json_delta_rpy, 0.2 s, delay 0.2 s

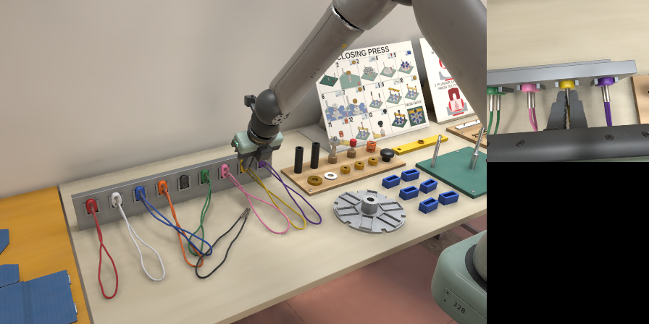R 228 -582 82, 0 -50 -87, -100 0 0, 4. Camera 663 232 606, -40 -77 -49, -89 46 0

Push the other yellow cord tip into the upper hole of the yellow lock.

{"arm": {"position": {"x": 0.1, "y": 0.0, "z": 0.0}, "grip": 0.17}}
